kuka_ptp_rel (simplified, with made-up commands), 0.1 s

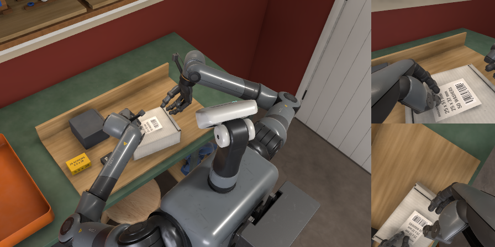R joints 10 70 -3 124 88 -93 146, 494 -274 157, 24 78 -58, -18 -55 -82, 33, tips 17 23 124, 26 70 125, 6 76 124, -13 40 66. L joints 45 21 -55 101 36 -62 68, 538 -157 104, -20 -48 -85, -95 30 6, 0, tips 17 -36 123, 24 -56 124, 6 -44 75, -13 -40 67. Torso joints 673. Base. Camera -158 414 1167, 41 -51 -76, -73 -68 6

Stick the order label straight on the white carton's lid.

R: PTP_REL {A1 -0.34, A2 0.37, A3 1.18, A4 -0.18, A5 0.79, A6 -0.56, A7 -0.38}
R: GRIP(33.0)
L: GRIP(0.8)
